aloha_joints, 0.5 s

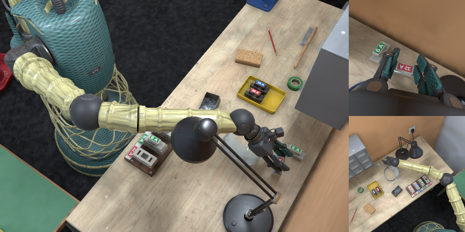R joints 111 2 66 58 96 41 35, 1039 222 966, 64 34 -69, 47 -88 0, 45. Torso joints 448. Camera 1232 -403 2148, -41 34 -85, 66 75 -3
[1.941, 0.028, 1.150, 1.021, 1.669, 0.723, 0.607, 0.40, 0.448]

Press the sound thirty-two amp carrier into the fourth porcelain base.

[2.117, 0.111, 1.106, 1.335, 1.535, 0.627, 0.873, 0.31, 0.449]
